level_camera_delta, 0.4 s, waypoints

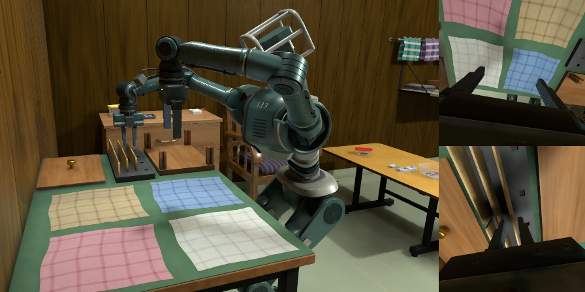R -344 367 1368, 0 100 1, 93 -1 37, 25. L -124 212 948, 0 100 0, -34 0 94, 110. Base. Camera 458, 0 26 97, 100 -2 0

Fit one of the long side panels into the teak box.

R500534500500500500500 L500500500 B500500500
